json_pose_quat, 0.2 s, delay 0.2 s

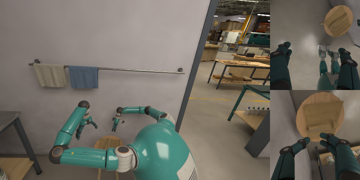R 599 -101 645, 6 29 -95, -68 71 17, 26, tips 0 -22 146, 12 21 147, -12 21 147. L 483 241 924, -1 0 -100, 0 -100 0, 126, tips 0 75 145, 12 -74 147, -12 -74 147. Camera -220 548 1651, 59 -68 -45, -73 -68 7
{"right": {"position": [0.599, -0.101, 0.645], "rotation": [0.083, -0.357, 0.922, 0.126], "gripper": 0.026, "thumb": [0.000, -0.022, 0.146], "index": [0.012, 0.021, 0.147], "middle": [-0.012, 0.021, 0.147]}, "left": {"position": [0.483, 0.241, 0.924], "rotation": [0.001, -1.000, 0.000, 0.003], "gripper": 0.126, "thumb": [0.000, 0.075, 0.145], "index": [0.012, -0.074, 0.147], "middle": [-0.012, -0.074, 0.147]}}

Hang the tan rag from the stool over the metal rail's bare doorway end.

{"right": {"position": [0.600, -0.102, 0.637], "rotation": [0.085, -0.358, 0.921, 0.127]}, "left": {"position": [0.482, 0.241, 0.914]}}
